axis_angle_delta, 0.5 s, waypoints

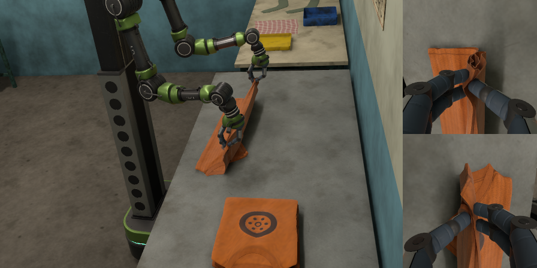R 482 -328 136, -28 0 -96, -96 -5 28, 2, tips 0 -7 145, 12 11 147, -12 12 147. L 493 284 137, -29 -1 -96, 95 -12 -29, 0, tips 0 6 144, 12 -8 146, -12 -9 146. Base. Camera 930 -1916 1202, -28 81 -52, 96 26 -12

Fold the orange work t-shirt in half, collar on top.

right position: 3.4 0.0 -4.2; rotation: 0.11 0.99 -0.07 0.8; gripper: 0.0; thumb: 0.0 2.5 -1.4; index: 0.0 -2.0 -0.9; middle: 0.0 -2.0 -0.9
left position: 3.6 0.0 -4.2; thumb: 0.0 -2.3 -1.3; index: 0.0 1.9 -1.0; middle: 0.0 1.9 -0.9
base: 0.0 0.0 0.0
